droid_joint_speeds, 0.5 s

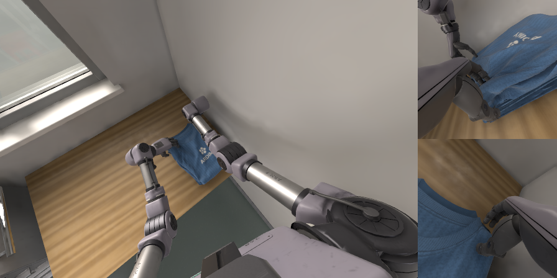R joints 41 -12 40 -7 -61 -7, 633 -136 84, -26 -7 -96, 93 25 -27, 46, tips 15 16 125, 23 77 125, 5 77 125, -14 78 122, -35 79 110. L joints 19 -8 77 39 -81 -70, 517 69 83, 1 -19 -98, -32 93 -19, 62, tips 15 -8 124, 24 -85 125, 5 -85 125, -14 -86 122, -36 -86 110. Torso joints 567. Base. Camera 211 -24 875, 33 -16 -93, -43 -90 0

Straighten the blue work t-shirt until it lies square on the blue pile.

[0.04, 0.01, -0.10, 0.02, 0.04, 0.01, 0.51, 0.000, 0.000, 0.000, 0.000, 0.000, 0.000, 0.000, 0.000, 0.000, 0.000, 0.000, 0.000, 0.000, 0.000, 0.000, 0.00, 0.00, -0.02, 0.00, 0.02, -0.02, 0.35, 0.000, 0.000, 0.000, 0.000, 0.000, 0.000, 0.000, 0.000, 0.000, 0.000, 0.000, 0.000, 0.000, 0.000, 0.000, 0.000, 0.000, 0.000, 0.000]
